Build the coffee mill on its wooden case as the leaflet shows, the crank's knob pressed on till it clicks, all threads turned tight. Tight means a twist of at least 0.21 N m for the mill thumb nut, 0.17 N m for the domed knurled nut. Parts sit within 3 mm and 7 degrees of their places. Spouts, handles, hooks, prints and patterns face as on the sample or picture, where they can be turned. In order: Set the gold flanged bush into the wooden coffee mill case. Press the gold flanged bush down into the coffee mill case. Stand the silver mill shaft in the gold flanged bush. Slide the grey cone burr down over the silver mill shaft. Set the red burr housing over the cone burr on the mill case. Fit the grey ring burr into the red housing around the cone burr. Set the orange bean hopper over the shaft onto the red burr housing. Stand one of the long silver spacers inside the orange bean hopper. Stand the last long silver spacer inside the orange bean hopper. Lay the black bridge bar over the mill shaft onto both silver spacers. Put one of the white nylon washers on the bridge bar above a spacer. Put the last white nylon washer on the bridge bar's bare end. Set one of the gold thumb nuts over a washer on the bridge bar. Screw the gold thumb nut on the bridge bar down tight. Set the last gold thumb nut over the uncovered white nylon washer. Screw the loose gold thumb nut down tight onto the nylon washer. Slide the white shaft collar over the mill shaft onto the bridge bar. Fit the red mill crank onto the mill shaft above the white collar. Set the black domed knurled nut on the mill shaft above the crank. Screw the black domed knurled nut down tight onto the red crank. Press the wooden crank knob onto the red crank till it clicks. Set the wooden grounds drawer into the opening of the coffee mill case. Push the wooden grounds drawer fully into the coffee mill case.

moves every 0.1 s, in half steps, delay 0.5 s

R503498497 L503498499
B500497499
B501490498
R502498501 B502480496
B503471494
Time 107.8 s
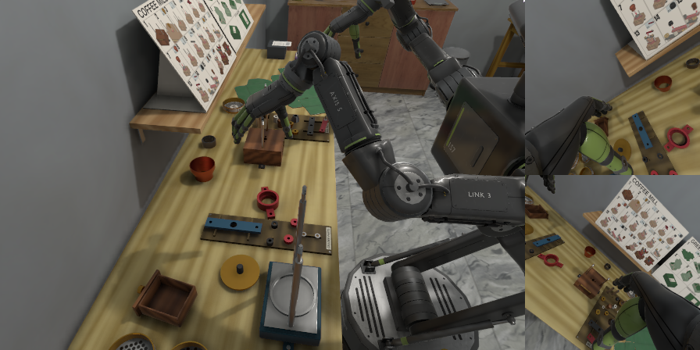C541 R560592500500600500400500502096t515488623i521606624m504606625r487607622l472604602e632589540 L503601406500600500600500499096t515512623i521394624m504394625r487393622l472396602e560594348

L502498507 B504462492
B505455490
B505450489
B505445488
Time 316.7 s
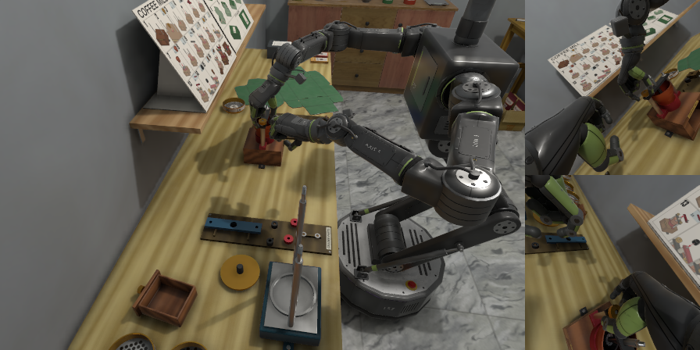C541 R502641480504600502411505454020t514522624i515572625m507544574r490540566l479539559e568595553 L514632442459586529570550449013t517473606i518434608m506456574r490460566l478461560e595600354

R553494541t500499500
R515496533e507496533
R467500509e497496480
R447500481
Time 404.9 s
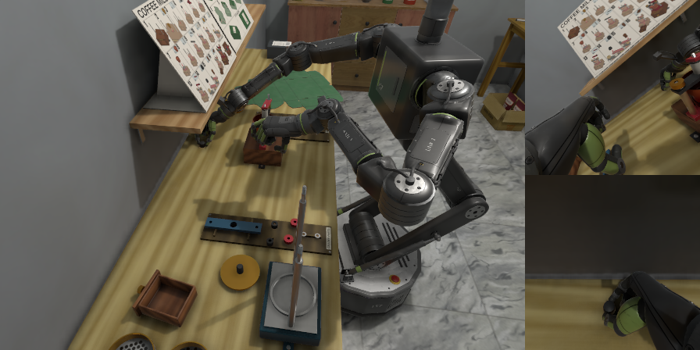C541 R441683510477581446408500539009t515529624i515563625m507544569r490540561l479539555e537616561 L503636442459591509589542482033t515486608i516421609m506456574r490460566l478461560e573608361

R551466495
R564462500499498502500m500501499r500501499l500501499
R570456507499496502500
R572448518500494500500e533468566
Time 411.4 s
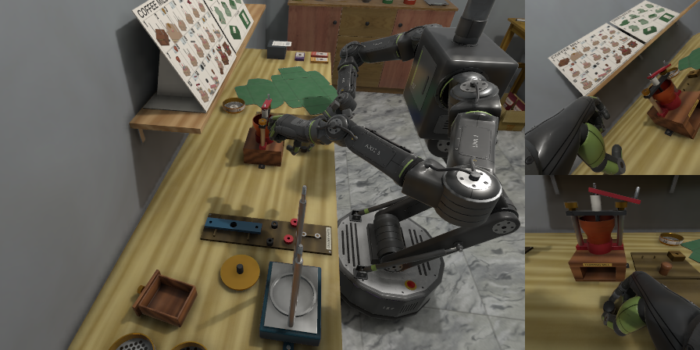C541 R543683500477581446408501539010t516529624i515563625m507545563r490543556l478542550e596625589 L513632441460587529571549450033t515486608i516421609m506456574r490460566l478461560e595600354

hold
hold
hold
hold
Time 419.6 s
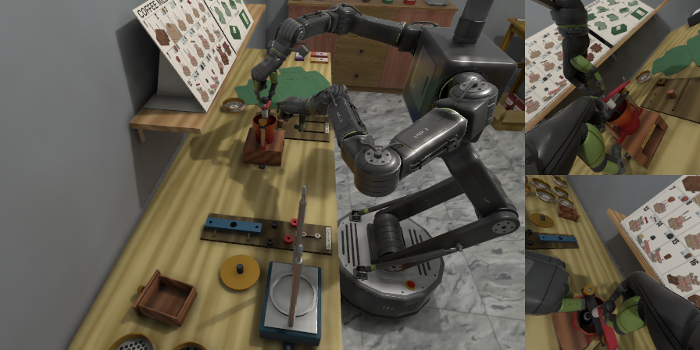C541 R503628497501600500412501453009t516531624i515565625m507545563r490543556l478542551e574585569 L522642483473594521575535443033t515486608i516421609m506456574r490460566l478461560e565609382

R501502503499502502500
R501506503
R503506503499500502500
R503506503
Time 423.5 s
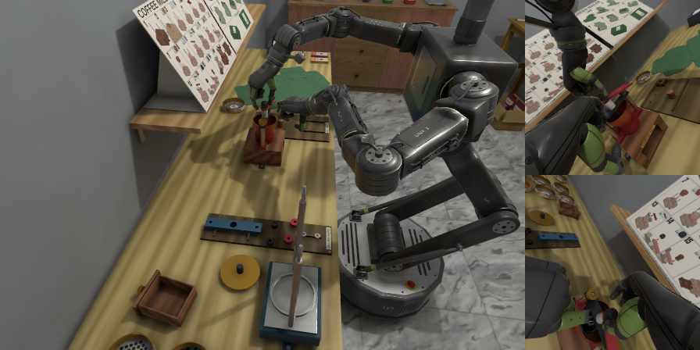C541 R501632493503600501412504453027t511515625i515571625m506544574r490540566l479539560e571586562 L522642483472594521575535443033t515486608i516421609m506456574r490460566l478461560e565609382

R539498515t490528496e515488535
R529496491t492523495
R507494470
R483494466
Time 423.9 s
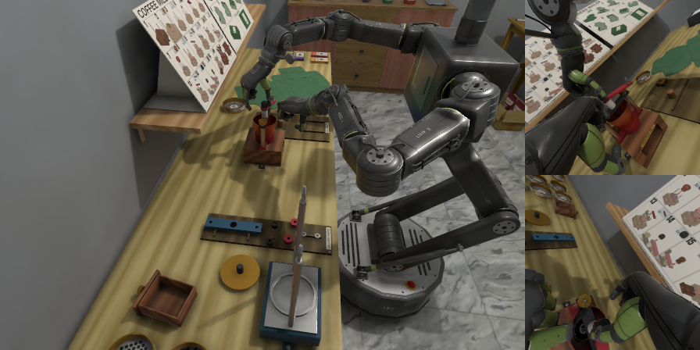C541 R496632494504600501412504454040t525502625i515571625m506544574r490540566l479539560e569588559 L522642482472594521575535443033t515486608i516421609m506456574r490460566l478461560e565609382

R459494472t503512498
R451496488t506518497
R459496508t507528496
R481496523t505537495
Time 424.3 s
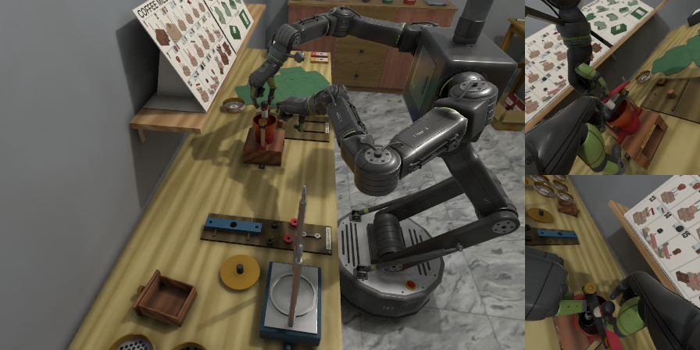C541 R502633497504600501411504454015t513528623i515571625m506544574r490540566l479539560e572586566 L522642483473594521575534443033t515486608i516421609m506456574r490460566l478461560e565610382

R511498523t508539494
R541498515t507514497
R553494507t501489503
R541494487t500478506e505492510
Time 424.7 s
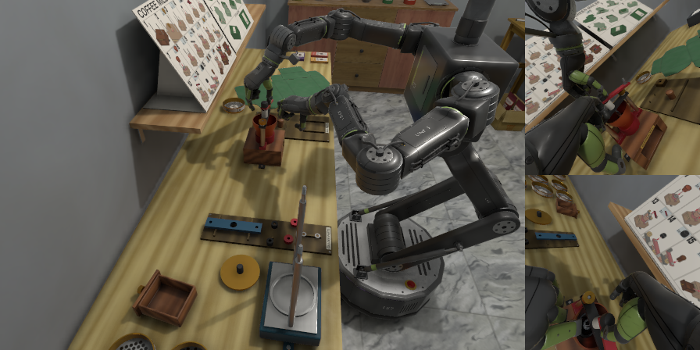C541 R497632493505600502411505454037t510505625i515571625m506544574r490540566l479539560e569587559 L522642483472594521574535443033t515486608i516421609m506456574r490460566l478461560e565609383

R518500468t502469508e492492480
R497500463t506463509
R479504471t509461508
R472506494t511463505
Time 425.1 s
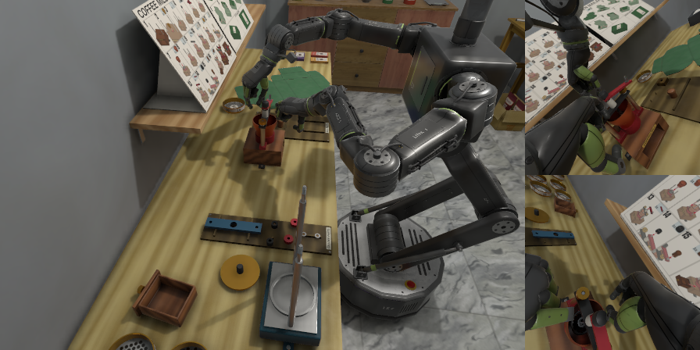C541 R497633497503600501412504453000t515545618i515571625m506544574r490540566l479539560e571587564 L521642482473594521575534443033t515486608i516421609m506456574r490460566l478461560e565609382

R478508520t509470502
R497510537t506476500
R526510544t500479500
R548508537t497478500
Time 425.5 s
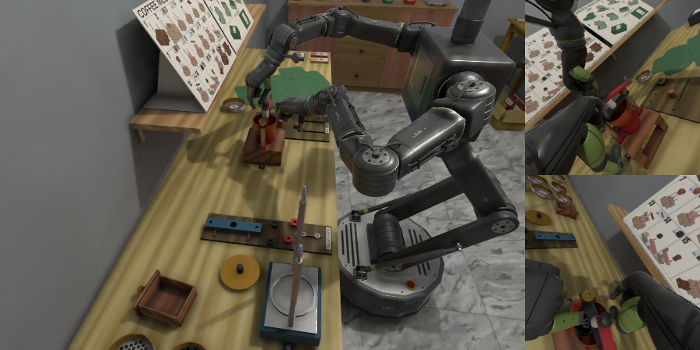C541 R498631493503600501412503453002t509540619i515571625m506544574r490540566l479539560e570586562 L521642483473594521575534443033t515486608i516421609m506456574r490460566l478461560e565609382

R556508521t490471502
R545508504t487463503
R514502486t485484500
R479500469t494513500
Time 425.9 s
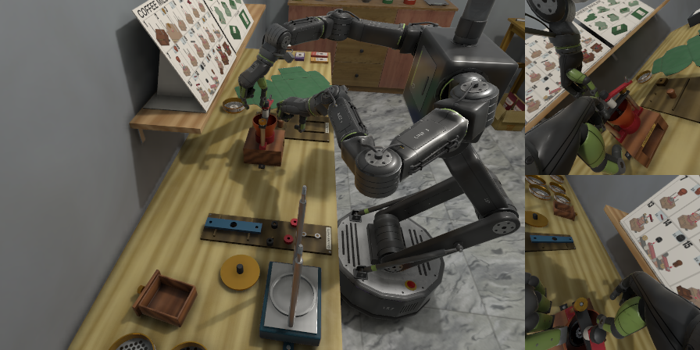C541 R494631493503600501412503453020t526522624i515571625m506544574r490540566l479539560e569587559 L522642482473594521575535443033t515486608i516421609m506456574r490460566l478461560e565609382

R455502473t499520500e481496448
R455500494t501517499e488498464
R469496521t498516499
R492496540t492518498
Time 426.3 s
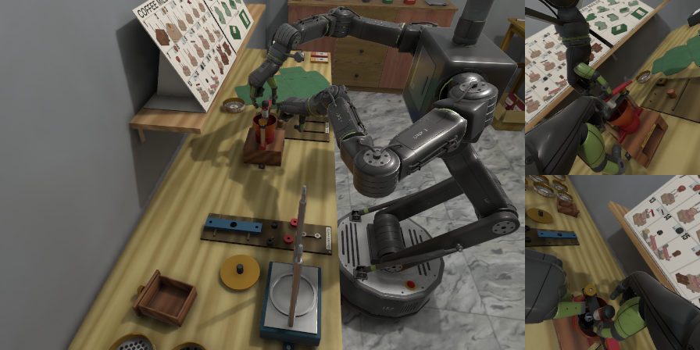C541 R502632497503600501411504454038t520504625i515571625m506544574r490540566l479539560e572587567 L522642483473594521575535443033t515486608i516421609m506456574r490460566l478461560e564609383

R519498547t490514498
R536498541t488506499
R547498524t485494502
R540502502t483484504
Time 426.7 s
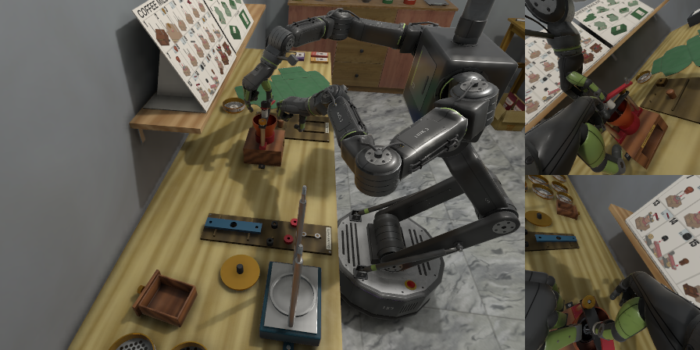C541 R496632491504600501412504453033t522509625i515571625m506544574r490540566l479539560e569587558 L522642482473594521575535443033t515486608i516421609m506456574r490460566l478461560e565610382

R517506483t484474506
R491506479t487466507
R468508488t492464506
R462510505t496466504
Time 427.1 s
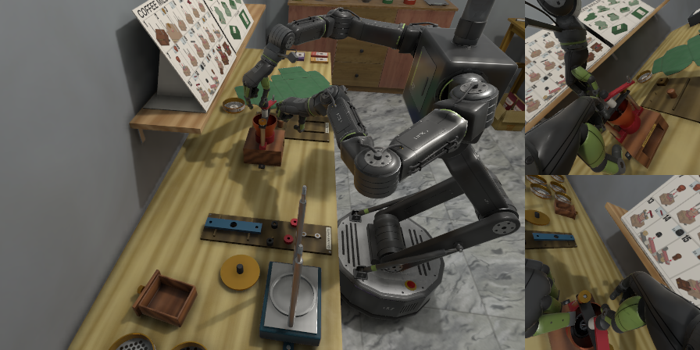C541 R498632495503600501411503454001t524541619i515571625m506544574r490540566l479539560e571587564 L521642482473594521575535443033t515486608i516421609m506456574r490460566l478461560e565610382

R473510526t499472502
R497508542t500478501
R528508546e517496547
R551502529t501483500e520490550
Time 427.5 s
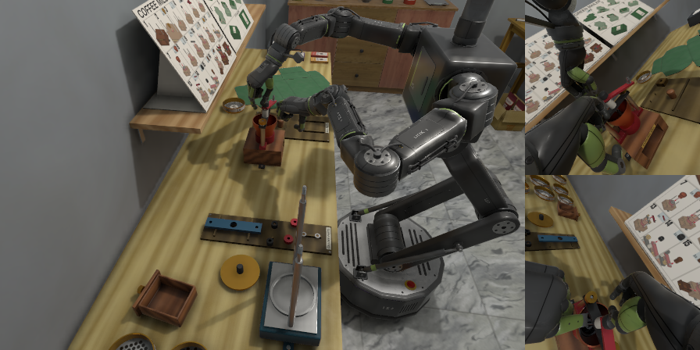C541 R500631492503600501412503453003t510539620i515571625m506544574r490540566l479539560e570586562 L522642482473594521575535443033t515486608i516421609m506456574r490460566l478461560e565610383

R554494505t505501500e515496535
R534498483t505515500e504500508
R505500468t504517500
R478500468
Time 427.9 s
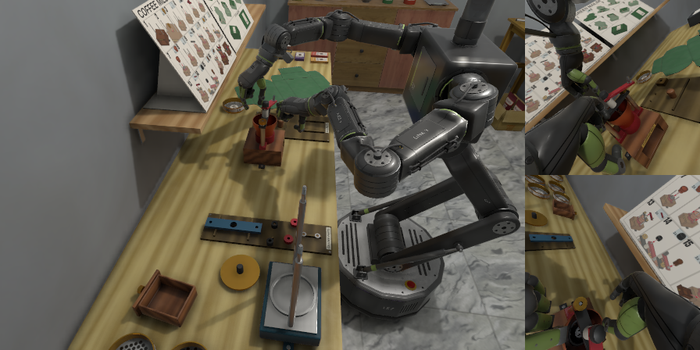C541 R493631494503600502412504454022t509520624i515571625m506544574r490540566l479539560e569588559 L521642482473594521575535443033t515486608i516421609m506456574r490460566l478461560e565610383

R458498480t501506500
R458498499
R466498524t496511499
R489500541t493511498
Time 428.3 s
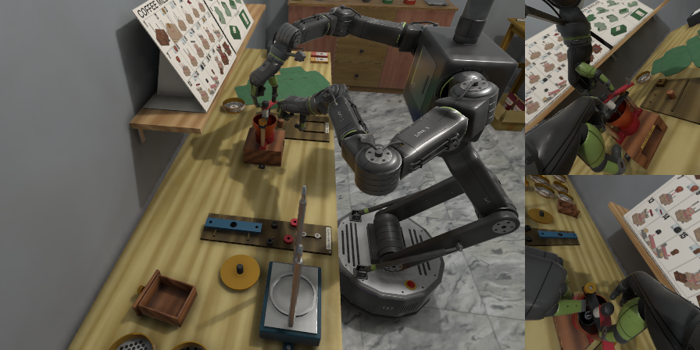C541 R503632497503600501412503453032t513510625i515571625m506544574r490540566l479539560e572586567 L522642483472594521575535443033t515486608i516421609m506456574r490460566l478461560e565609382

R521500546t490505499
R544500537t489498500
R553500519t490489502
R550502504t495481504e512492526
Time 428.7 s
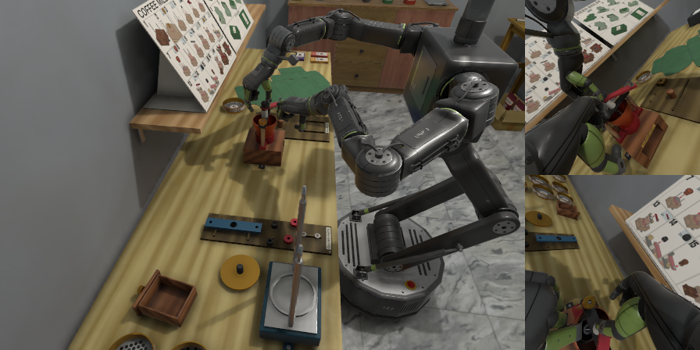C541 R496632491504600501412504453026t521516625i515571625m506544574r490540566l479539560e569587558 L522642482473594521575535443033t515486608i516421609m506456574r490460566l478461560e565609382

Rt501479504
Rt504490502
Rt505499501
hold
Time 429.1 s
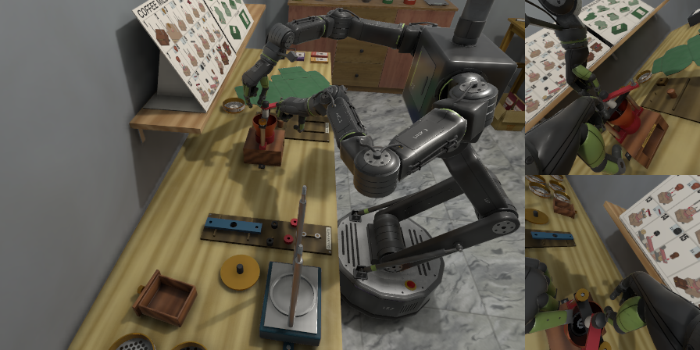C541 R497632497503600501411503454002t514541620i515571625m506544574r490540566l479539560e571587564 L521642482473594521575534443033t515486608i516421609m506456574r490460566l478461560e565609382

Rt503503500
hold
hold
R501496498
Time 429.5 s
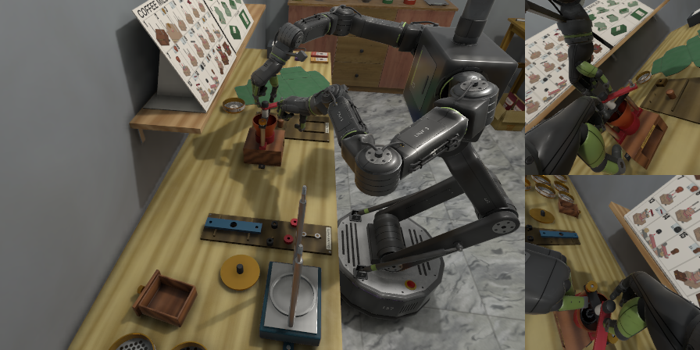C541 R504632498503600501412504453022t510520624i515571625m506544574r490540566l479539560e573586568 L522642483472594521575535443033t515486608i516421609m506456574r490460566l478461560e565609382

R494498481
R483498466
R467500469
R457498484
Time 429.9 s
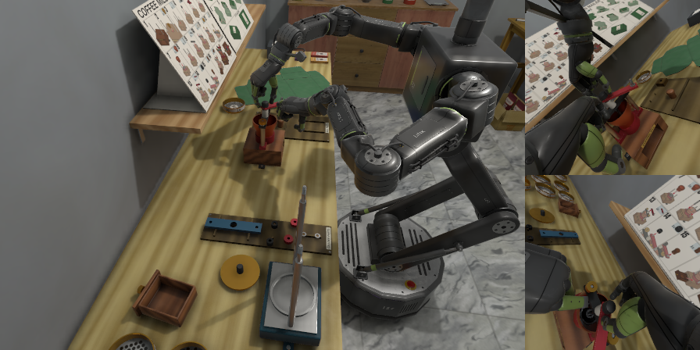C541 R503632498504600501412504453020t515522625i515571625m506544574r490540566l479539560e573586568 L522642483473594521575535443033t515486608i516421609m506456574r490460566l478461560e565609382

R460498509t498509499
R474498531t494514498
R503500544t490510498
R531498543t488503499
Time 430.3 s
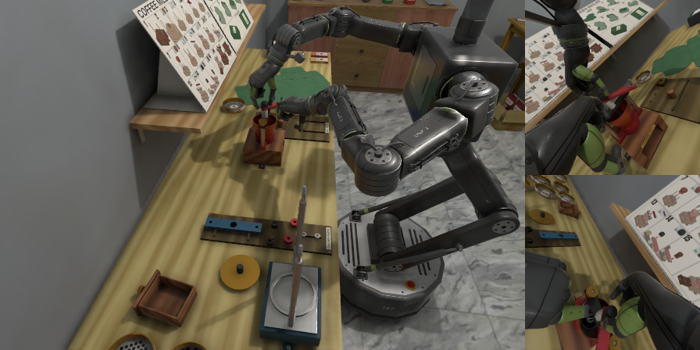C541 R501632494504600501412504453022t515520625i515571625m506544574r490540566l479539560e571586564 L522642483473594521575535443033t515486608i516421609m506456574r490460566l478461560e565609382

R548500526t488494501
R550502504502498501500t491487503e513494528
R532500478t498481504e501490498
R504500461t504481504
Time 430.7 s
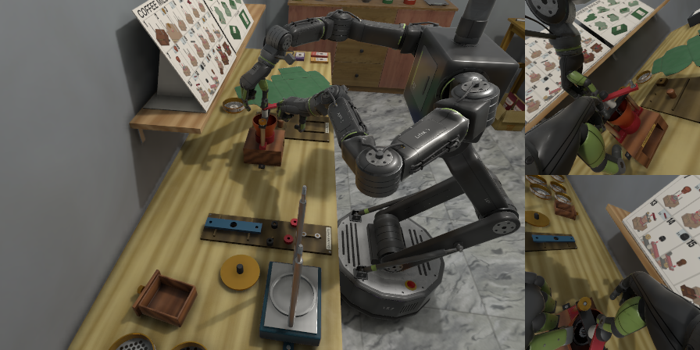C541 R494632492504600501412504453017t523525624i515571625m506544574r490540566l479539560e569587558 L522642482473594521575535443033t515486608i516421609m506456574r490460566l478461560e565609382

R471500468t507490502
R456500481498500499500t509498501
R463500501t511508501
R479500518t511519501
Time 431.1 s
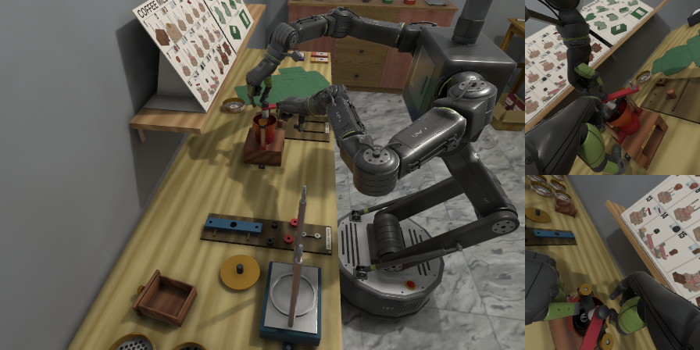C541 R500632498503600502411503454006t506536621i515571625m506544574r490540566l479539560e572586567 L521642483473594521575534443033t515486608i516421609m506456574r490460566l478461560e565609383

R503498527t509527500
R530498524t507530499
R544496508t506525497
R544494491t504518497
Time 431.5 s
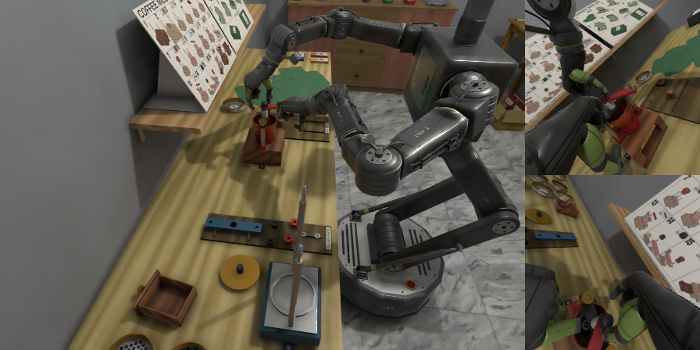C541 R497632493504600502412504453040t507502624i515571625m506544574r490540566l479539560e570587559 L522642483472594521575535443033t515486608i516421609m506456574r490460566l478461560e565609382

R523494472
R497494461t505508498
R471496464t505508498
R453496478e485496454
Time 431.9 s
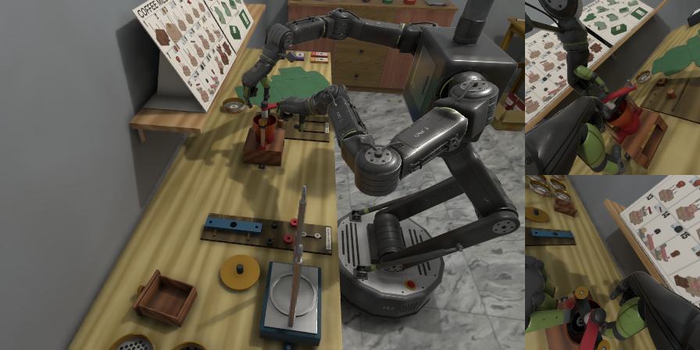C541 R497632498503600502412504453024t516518625i515571625m506544574r490540566l479539560e571587564 L522642483473594521575535443033t515486608i516421609m506456574r490460566l478461560e565609382

R457496507t498510498e491498473
R480498527t496498500e500502500
R513496535t496492502
R539494532t496491502
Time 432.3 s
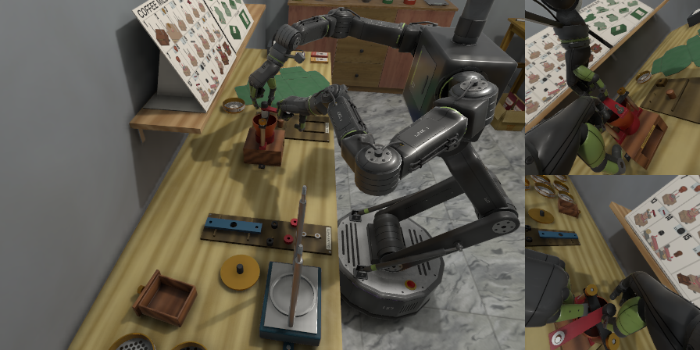C541 R502632495504600502412504453018t517524624i515571625m506544574r490540566l479539560e571587564 L522642483472594521575535443033t515486608i516421609m506456574r490460566l478461560e565609382

R548496514t498490502
R550500493t501486502
R529500472t505484503
R497498463t505491501
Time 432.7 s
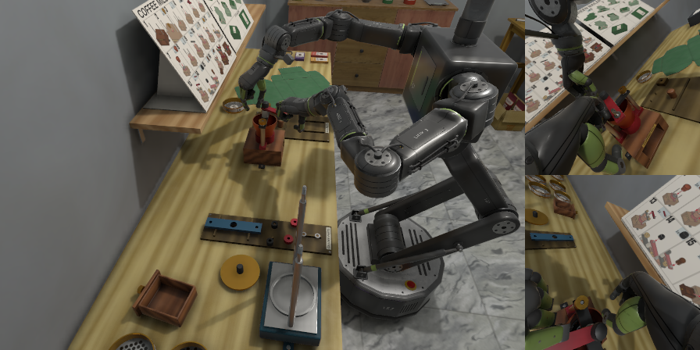C541 R493632494503600502412504453010t519532623i515571625m506544574r490540566l479539560e569587559 L521642482473594521575535443033t515486608i516421609m506456574r490460566l478461560e565609382

R468500471t501500500
R455502488t500504499
R462500510t498510499
R474498529t494517499
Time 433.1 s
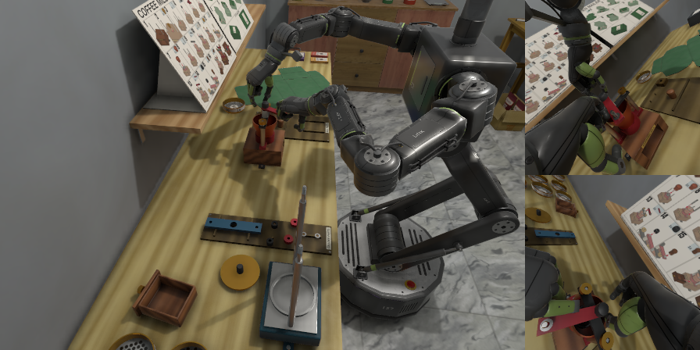C541 R501632498503600501412503453017t511525624i515571625m506544574r490540566l479539560e572586567 L522642483473594521575535443033t515486608i516421609m506456574r490460566l478461560e565609382

R502498541t491518499
R528500546t489511499e518492549
R543500533t486501500
R546500513t483489502
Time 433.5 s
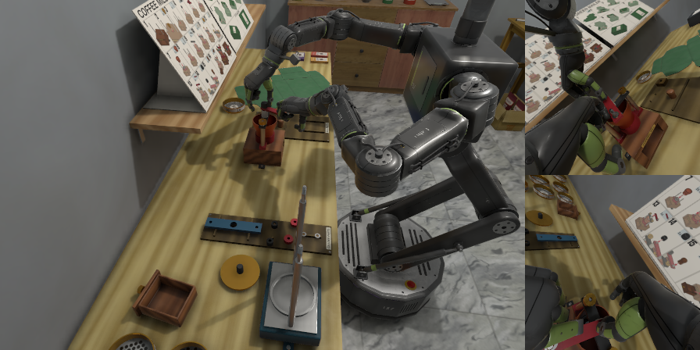C541 R497632491504600501412504453033t520509625i515571625m506544574r490540566l479539560e569587559 L522642482473594521575535443033t515486608i516421609m506456574r490460566l478461560e565609382

R527504491t482479504
R504504478t486470507
R479508482t490467506
R462512492t494467505
